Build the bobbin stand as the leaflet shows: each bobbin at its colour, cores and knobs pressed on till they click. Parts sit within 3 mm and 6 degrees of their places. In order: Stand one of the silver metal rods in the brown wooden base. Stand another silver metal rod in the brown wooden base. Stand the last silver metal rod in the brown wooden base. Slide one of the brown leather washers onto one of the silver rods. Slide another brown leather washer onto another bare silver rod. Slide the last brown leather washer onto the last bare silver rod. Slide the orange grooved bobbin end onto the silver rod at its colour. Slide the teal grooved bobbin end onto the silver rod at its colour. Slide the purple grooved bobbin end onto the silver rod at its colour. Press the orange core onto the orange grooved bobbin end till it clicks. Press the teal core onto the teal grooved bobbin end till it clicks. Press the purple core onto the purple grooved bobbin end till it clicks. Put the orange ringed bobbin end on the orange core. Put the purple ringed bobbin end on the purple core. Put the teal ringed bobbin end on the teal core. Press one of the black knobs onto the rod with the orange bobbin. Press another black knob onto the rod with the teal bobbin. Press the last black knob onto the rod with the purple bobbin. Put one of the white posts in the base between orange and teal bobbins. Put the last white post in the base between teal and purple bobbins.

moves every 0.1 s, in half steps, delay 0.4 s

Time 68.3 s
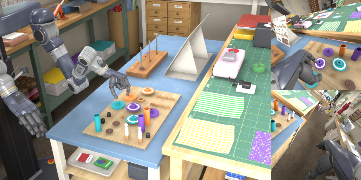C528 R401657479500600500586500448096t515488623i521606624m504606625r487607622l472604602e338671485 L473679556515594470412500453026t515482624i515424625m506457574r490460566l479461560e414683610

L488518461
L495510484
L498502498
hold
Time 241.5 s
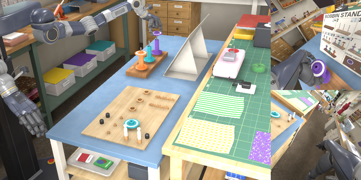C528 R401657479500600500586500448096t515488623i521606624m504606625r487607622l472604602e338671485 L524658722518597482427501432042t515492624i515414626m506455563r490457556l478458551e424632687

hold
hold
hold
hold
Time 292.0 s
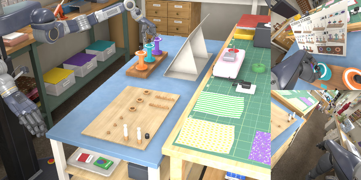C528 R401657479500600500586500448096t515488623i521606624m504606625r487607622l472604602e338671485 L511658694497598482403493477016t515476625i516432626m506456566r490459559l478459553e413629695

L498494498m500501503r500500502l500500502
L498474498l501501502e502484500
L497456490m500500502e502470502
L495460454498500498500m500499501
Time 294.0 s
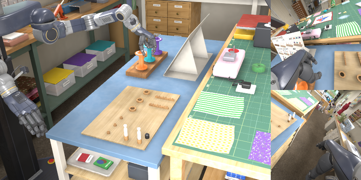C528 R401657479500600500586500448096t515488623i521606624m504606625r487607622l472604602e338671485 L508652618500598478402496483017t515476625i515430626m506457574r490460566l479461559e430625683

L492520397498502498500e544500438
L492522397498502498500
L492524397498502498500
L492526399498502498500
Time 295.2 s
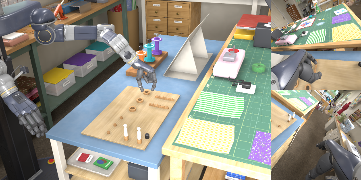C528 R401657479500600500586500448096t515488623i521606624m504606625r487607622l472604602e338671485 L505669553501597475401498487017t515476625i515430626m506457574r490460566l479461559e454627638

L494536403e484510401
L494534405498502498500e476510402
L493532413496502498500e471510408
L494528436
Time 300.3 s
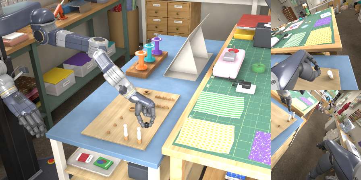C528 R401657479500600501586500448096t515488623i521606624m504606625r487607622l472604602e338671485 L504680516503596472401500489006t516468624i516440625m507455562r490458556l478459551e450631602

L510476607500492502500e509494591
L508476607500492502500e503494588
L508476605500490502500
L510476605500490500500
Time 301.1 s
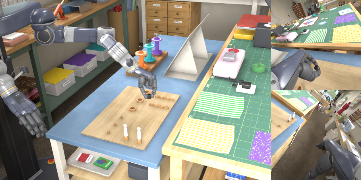C528 R401657479500600501586500448096t515488623i521606624m504606625r487607622l472604602e338671485 L508670561507596472403500475006t516468624i516440625m507455562r490458556l478459551e453630641

L508478603502490500500
L508478605500492502500e466494566
L510480605500492502500e462496564
L508480605500490500500e463496556
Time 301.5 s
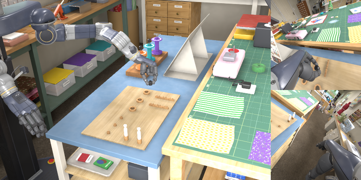C528 R401657479500600500586500448096t515488623i521606624m504606625r487607622l472604602e338671485 L510665584509596473405500468006t516468624i516440625m507455562r490458556l478459551e448628658

L508482605500490500500e459494556
L508480605500490500500
L508480603500490500500
L508484603500492500500
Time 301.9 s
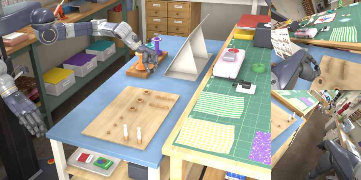C528 R401657479500600500586500448096t515488623i521606624m504606625r487607622l472604602e338671485 L512661607510596473408499461006t516468624i516440625m507455562r490458556l478459551e440628673

L508484605500492500500e460498536
L508484607500490502500e460492534
L508484605500490500500e462492530
L508486605500490500500e471496522
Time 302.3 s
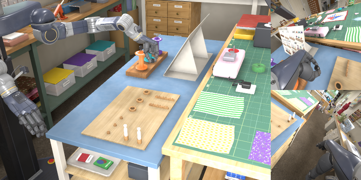C528 R401657479500600500586500448096t515488623i521606624m504606625r487607622l472604602e338671485 L515658630511596474411498455006t516468624i516440625m507455562r490458556l478459551e430628683

L508486605500490500500e473500518
L508486603500490500500e475494517
L508488605500490500500
L508490605502490500500
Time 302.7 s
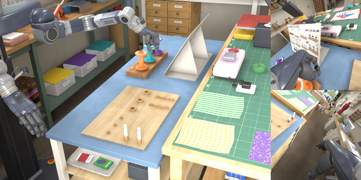C528 R401657479500600500586500448096t515488623i521606624m504606625r487607622l472604602e338671485 L517655653513596475414498449006t516468624i516440625m507455562r490458556l478459551e422627690

L508488605502490498500
L508488605500490498500e494488506
L506490605500490500500e500486502
L506488605500490500500e506486498
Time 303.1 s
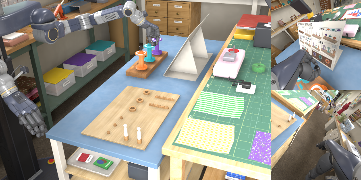C528 R401657479500600500586500448096t515488623i521606624m504606625r487607622l472604602e338671485 L519653673514596475418497443006t516468624i516440625m507455562r490458556l478459551e417626693

L508488603500490500500e512488493
L508488603500490498500e519482491
L508490599502492498500
L505496590502492500500
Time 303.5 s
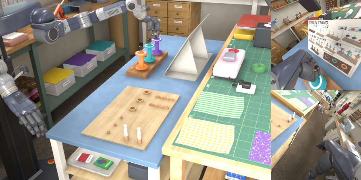C528 R401657479500600500586500448096t515488623i521606624m504606625r487607622l472604602e338671485 L521651697515596476422497438006t516468624i516440625m507455562r490458556l478459551e416624693

L502512560
L500526530500496500500
L499520510
hold
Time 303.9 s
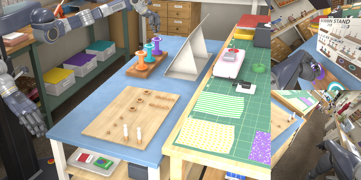C528 R401657479500600500586500448096t515488623i521606624m504606625r487607622l472604602e338671485 L523650718517596477426497433006t516468624i516440625m507455562r490458556l478459551e422620690

L498498498502500498500
hold
hold
hold
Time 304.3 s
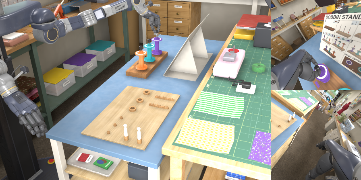C528 R401657479500600500586500448096t515488623i521606624m504606625r487607622l472604602e338671485 L524654722517596477427497432006t516468624i516440625m507455562r490458556l478459551e423621689

hold
L496496498
L496496496
Lt500485495r500499500
L496498498
hold
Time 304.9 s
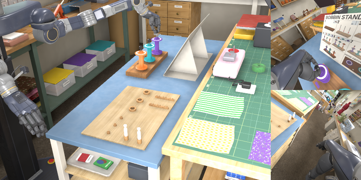C528 R401657479500600500586500448096t515488623i521606624m504606625r487607622l472604602e338671485 L524654722517596478427497432006t516468624i516440625m507455562r490458556l478459551e423621689

hold
hold
hold
hold
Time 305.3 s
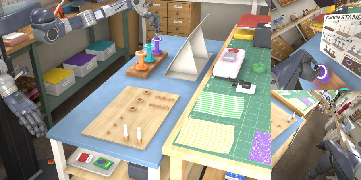C528 R401657479500600500586500448096t515488623i521606624m504606625r487607622l472604602e338671485 L523654722517596478427497432006t515468624i516440625m507455562r490457556l478459551e423621690

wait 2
L498502498498500502500
L500508496
L500510496
L498512500
L496510500
L496510500
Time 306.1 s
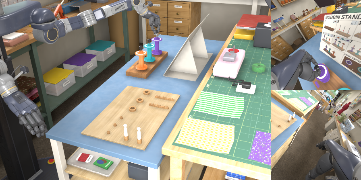C528 R401657479500600500586500448096t515488623i521606624m504606625r487607622l472604602e338671485 L524655721517596477427496432006t515468624i516440625m507455562r490457556l478459551e423621689

L496510500
L498510500
L496508500t502486496
hold
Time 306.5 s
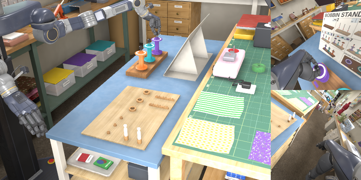C528 R401657479500600500586500448096t515488623i521606624m504606625r487607622l472604602e338671485 L524657721517596477427496432006t515468624i516440625m507455562r490457556l478459551e423623689

L498500500
L498494500
L498490500
L496484500t501490497i502510497
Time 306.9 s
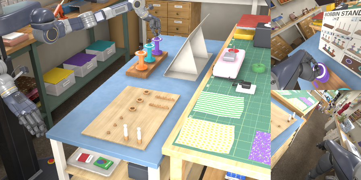C528 R401657479500600500586500448096t515488623i521606624m504606625r487607622l472604602e338671485 L524658721517596477427497432005t516468624i516440625m507455562r490457556l478459551e423623689

Lt500492498i501507498
L496490498t501492498m500500501
hold
Lt501491498i501508498
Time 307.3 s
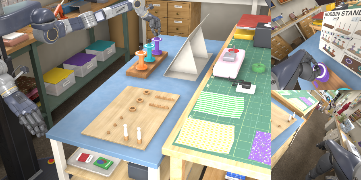C528 R401657479500600500586500448096t515488623i521606624m504606625r487607622l472604602e338671485 L524657722516596477427496432006t516468624i516440625m507455562r490457556l478459551e423623689

hold
hold
Li502510497
L496498500t501491497
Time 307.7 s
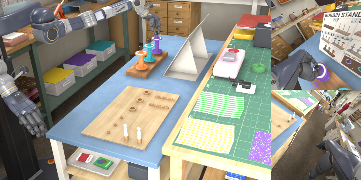C528 R401657479500600500586500448096t515488623i521606624m504606625r487607622l472604602e338671485 L524656722516596477427496432006t516468624i515439626m507455563r490457556l478459551e423622689

L496504500i502511496
L496508500t500494498i500506498
Lt500499500i500501500
Lt500501500i500498500
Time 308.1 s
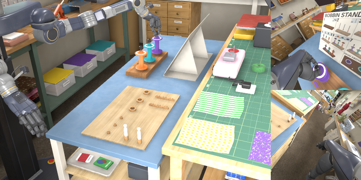C528 R401657479500600500586500448096t515488623i521606624m504606625r487607622l472604602e338671485 L524656721517596477427496432006t516468624i516439626m507455563r490457556l478459551e423622689

Lt500502500i500497500
Lt500503500i499496500
Lt500506500i499494500m500501502r500501501l500501501
Li500494500m500500502r500500503l501502503
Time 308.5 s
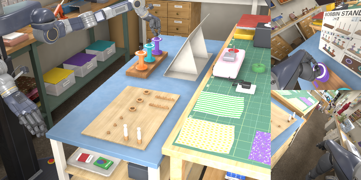C528 R401657479500600500586500448096t515488623i521606624m504606625r487607622l472604602e338671485 L524658722517596477427496432008t516469624i516439626m507455563r490457556l478459551e423623689

Lm500502505r500501504l500502505
Li500499500m500501507r500501503
Lm500501507r500503504l500500502
Lm500500502r500502504l501500502
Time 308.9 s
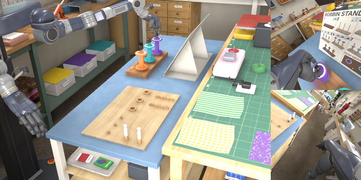C528 R401657479500600500586500448096t515488623i521606624m504606625r487607622l472604602e338671485 L524658722517596477427496432015t516474624i515433626m507455564r490457557l478459551e423623689

Lm499500502r500502503
L498488498m499500502r500500502l500500502
L496466496r500500502l500500502
L493452478t500498499i500503499r500499502l500500502e496478506
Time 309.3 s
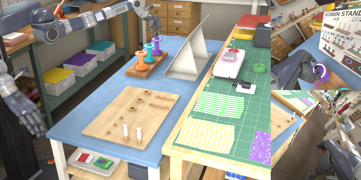C528 R401657479500600500586500448096t515488623i521606624m504606625r487607622l472604602e338671485 L524658722517596477427496432017t515476624i515431626m507457572r490460562l478461556e423623689

L485460441502502500500t500494499i501508499r500499500l501500500e475490519
L479476409502504500500t500499500i500502500r500500501l500500501e461504524
L474488396500504500500t500495499i500505499r500500499l501500500
L474492392500504502500t499501500i499498500m500500501r500500501l500500501
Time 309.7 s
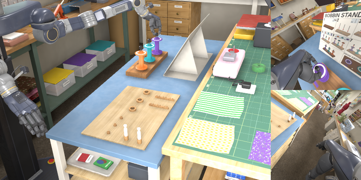C528 R401657479500600500586500448096t515488623i521606624m504606625r487607622l472604602e338671485 L524653721517596477427496432017t515476624i515431626m506457573r490460565l478461558e423620690

L476494390502504502500
L476492390502504502500t500502501e492496504
L476492390500506502500t500501501e500492500
L476492390e510494495
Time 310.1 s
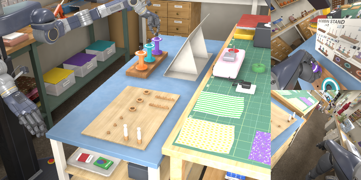C528 R401657479500600500586500448096t515488623i521606624m504606625r487607622l472604602e338671485 L520649702516596478426497433010t516471623i516436625m506457573r490460565l479461559e415622694

L476492390500504500500e517496491
L476492392502504500500e523492487
L474494390502504502500e529488484
L476494390502506502500e535486480
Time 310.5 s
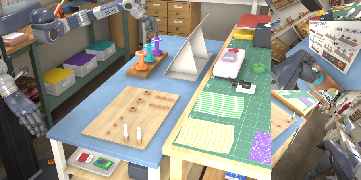C528 R401657479500600500586500448096t515488623i521606624m504606625r487607622l472604602e338671485 L515648678515597478424497435013t515473624i515434625m506457574r490460566l479461560e415621694

L476498392e540488474
L476500392500504500500e544490469
L476500390500504500500e548490463
L476504392502504502500e553488455
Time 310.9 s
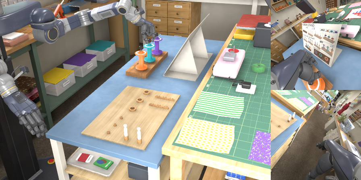C528 R401657479500600500586500448096t515488623i521606624m504606625r487607622l472604602e338671485 L510646654514597479422498437013t515473625i515434625m506457574r490460566l479461560e421619691

L476506392502504502500e553492451
L476508392500504500500e553492443
L476508392500504500500
L476510394502504502500
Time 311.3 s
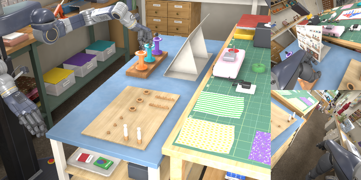C528 R401657479500600500586500448096t515488623i521606624m504606625r487607622l472604602e338671485 L506647630513597480420498440013t515473625i515434625m506457574r490460566l479461560e431616683

L476514394502504502500e551494421
L476516394502504500500e545496420
L476518394502506500500e541504412
L476520394e535504410
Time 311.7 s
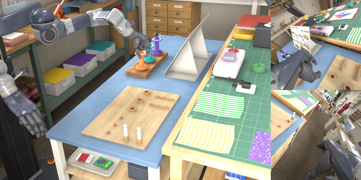C528 R401657479500600500586500448096t515488623i521606624m504606625r487607622l472604602e338671485 L501649607512597480418498442013t515473625i515434625m506457574r490460566l479461560e443615669

L476520394500504500500e530506406
L476520396500504500500e521504407
Re502502500 L476526396502504500500e516506403
L478526397502504500500e510512398
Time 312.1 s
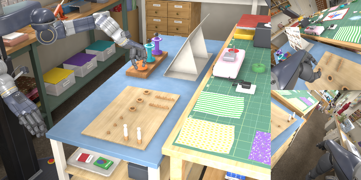C528 R401657479500600500586500448096t515488623i521606624m504606625r487607622l472604602e338671485 L496654580510598482417499445013t515473625i515434625m506457574r490460566l479461560e452615651

L476526396500504500500e502512400
L476528398500504500500e492510399
L478526399500504498500e488510399
L478524397500504498500e480508399
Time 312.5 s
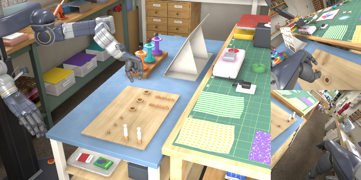C528 R401657479500600500586500448096t515488623i521606624m504606625r487607622l472604602e338671486 L492658560510598483415499447013t515473625i515434625m506457574r490460566l479461560e455616629

L478526397502504500500
L476526398502504500500
L478526403500504500500
L481522415
